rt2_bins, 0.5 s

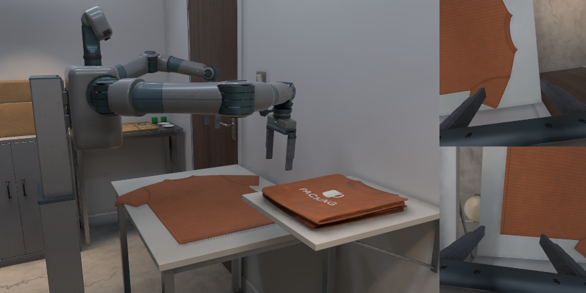R 651 -344 1028, -1 7 -100, 2 100 7, 128. L 648 281 1074, 0 0 -100, 0 100 0, 128. Base. Camera -120 -1531 1411, 40 89 -23, 91 -41 -1

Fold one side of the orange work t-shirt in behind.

0 132 130 128 120 127 130 0 128 128 128 128 128 128 0 128 128 128
